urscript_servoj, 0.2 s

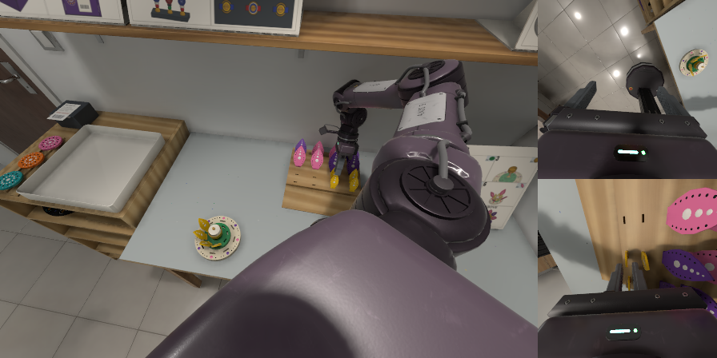R joints 89 79 -130 58 -75 34 32, 272 -594 91, -22 34 -92, 50 -76 -40, 16. L joints -19 137 34 112 -76 43 140, 428 278 422, 0 0 -100, 0 -100 0, 110. Torso joints 813. Base. Head -45 54. Camera 107 -54 715, 42 -42 -81, -71 -71 0
servoj([1.5609, 1.3840, -2.2625, 1.0201, -1.3110, 0.5980, 0.5666]) # right
rq_move(218) # right
servoj([-0.3327, 2.3980, 0.5993, 1.9568, -1.3250, 0.7457, 2.4468]) # left
rq_move(0) # left
set_torso([0.813])
set_base([0.000, 0.000, 0.0000])
set_head([-0.7861, 0.9338])

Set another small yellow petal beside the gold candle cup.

servoj([1.4926, 1.3843, -2.2507, 1.0582, -1.2221, 0.6040, 0.6299]) # right
set_base([0.000, 0.000, -0.0002])
set_head([-0.7847, 0.9338])
